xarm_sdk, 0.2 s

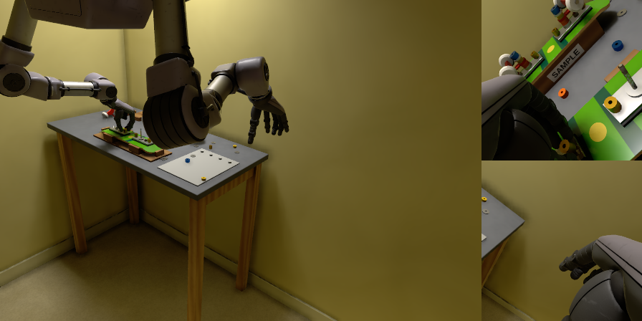R 306 -329 1006, 0 0 -100, 100 0 0, 96, tips 15 -12 123, 26 105 124, 5 106 125, -16 106 122, -40 102 103. L 313 326 846, 0 11 -99, -99 10 1, 13, tips 14 -33 123, 22 -60 125, 5 -60 124, -12 -43 56, -28 -40 51. Base. Camera -499 -775 1348, 76 48 -43, 57 -82 8
right.set_servo_cartesian([306.3, -329.2, 1005.9, 180.0, 0.0, 90.0])
right.set_gripper_position(850)
right.move_thumb(15.0, -12.0, 123.1)
right.move_index(25.9, 105.4, 124.4)
right.move_middle(5.0, 106.3, 125.3)
right.move_ring(-16.1, 106.2, 121.7)
right.move_little(-39.7, 102.0, 103.2)
left.set_servo_cartesian([313.2, 325.8, 845.7, 179.6, 6.2, -96.0])
left.set_gripper_position(112)
left.move_thumb(14.4, -32.6, 123.4)
left.move_index(21.6, -60.4, 125.3)
left.move_middle(5.0, -59.9, 124.3)
left.move_ring(-11.8, -42.6, 55.5)
left.move_little(-27.7, -40.0, 50.8)
base.move(0.0, 0.0, 0.0)

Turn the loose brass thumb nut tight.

right.set_servo_cartesian([306.4, -329.3, 1005.9, 180.0, 0.0, 90.0])
left.set_servo_cartesian([315.4, 324.9, 845.7, 180.0, 7.0, -64.2])
left.set_gripper_position(121)
left.move_index(21.4, -61.6, 124.8)
left.move_middle(5.0, -60.5, 124.1)
left.move_ring(-11.6, -42.1, 55.9)
left.move_little(-27.4, -39.5, 51.1)
base.move(0.0, -0.1, 0.0)
